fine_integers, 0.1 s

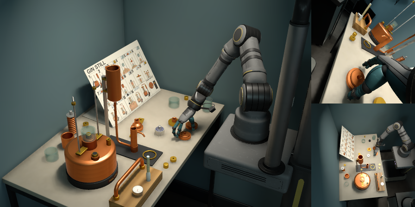R 370 -103 772, -1 0 -100, 53 85 0, 79, tips 13 -6 104, 18 84 106, 3 87 105. Base. Camera -203 1271 1841, 40 -75 -53, -89 -46 0
37016,-10287,77213,-8700,-30120,32,7889,1270,-592,10417,1768,8444,10575,336,8670,10541,0,0,0

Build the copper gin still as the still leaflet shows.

37035,-10190,75484,-8693,-30128,42,5700,1268,766,10453,1770,7557,10519,336,7453,10541,2,-1,0
